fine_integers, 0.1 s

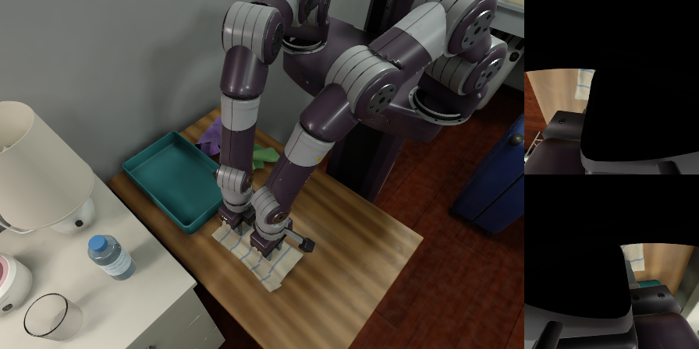R 464 -40 41, 0 0 -100, 100 1 0, 26. L 462 63 40, -1 0 -100, -100 0 1, 27. Base. Camera 706 275 790, -43 -42 -80, -68 73 -2
46393,-3964,4112,22126,22279,-76,2573,46224,6259,4006,22160,-22188,-83,2700,0,0,0

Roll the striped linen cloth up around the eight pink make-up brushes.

46448,-4044,4023,22124,22275,-70,2573,46317,6269,3914,22160,-22190,-81,2700,17,6,3
